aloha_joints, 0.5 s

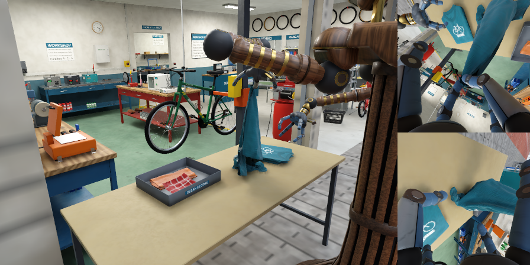R joints 87 72 -111 111 113 -52 -38, 546 -286 238, 13 75 -65, 65 43 62, 110, tips 0 -65 179, 146 0 158, 0 65 179, -146 0 158. L joints 58 105 -77 138 78 -53 42, 587 42 594, 49 -49 -72, -44 57 -69, 1, tips 0 8 178, 115 0 177, 1 -13 179, -115 0 177. Torso joints 504. Base. Camera -354 1295 789, 72 -63 -29, -66 -75 -3
[1.015, 1.836, -1.352, 2.410, 1.367, -0.924, 0.736, 0.01, 0.000, 0.008, 0.178, 0.115, 0.000, 0.177, 0.001, -0.013, 0.179, -0.115, 0.000, 0.177, 1.524, 1.257, -1.942, 1.930, 1.971, -0.911, -0.657, 0.56, 0.000, -0.065, 0.179, 0.146, 0.000, 0.158, 0.000, 0.065, 0.179, -0.146, 0.000, 0.158, 0.504, 0.000, 0.000, 0.000]

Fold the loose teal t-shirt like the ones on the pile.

[1.024, 1.832, -1.348, 2.415, 1.358, -0.916, 0.735, 0.00, 0.000, -0.021, 0.157, 0.115, 0.000, 0.177, 0.000, 0.029, 0.145, -0.115, 0.000, 0.177, 1.529, 1.251, -1.944, 1.929, 1.975, -0.910, -0.655, 0.56, 0.000, -0.064, 0.179, 0.146, 0.000, 0.157, 0.000, 0.064, 0.179, -0.146, 0.000, 0.158, 0.504, 0.000, 0.000, 0.000]
